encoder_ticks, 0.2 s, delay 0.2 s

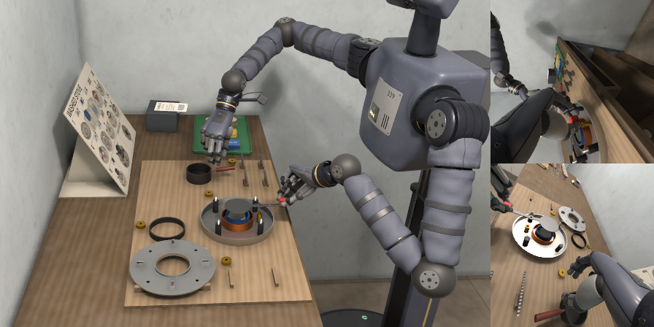R joints 91 68 -108 113 88 -37 -7, 487 -229 971, 0 0 -100, 62 78 0, 35, tips 15 22 124, 23 72 125, 6 71 125, -10 40 66, -21 39 60. L joints 9 26 -49 138 21 -68 -48, 358 -8 947, 65 -9 -75, 14 99 0, 9, tips 15 -36 124, 24 -60 125, 6 -60 125, -10 -42 56, -22 -42 51. Torso joints 756. Base. Camera 798 1145 1732, -24 -84 -48, -97 24 5
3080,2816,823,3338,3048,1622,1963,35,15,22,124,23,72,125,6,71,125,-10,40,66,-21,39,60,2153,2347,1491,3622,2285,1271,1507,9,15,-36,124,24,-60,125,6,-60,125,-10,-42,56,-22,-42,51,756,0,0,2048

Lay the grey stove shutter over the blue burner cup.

3079,2817,824,3338,3050,1623,1961,34,15,22,124,23,72,125,6,72,125,-10,40,66,-21,39,59,2135,2331,1467,3592,2249,1300,1502,0,17,-58,116,22,-49,122,5,-49,121,-11,-42,56,-22,-42,51,756,0,0,2048
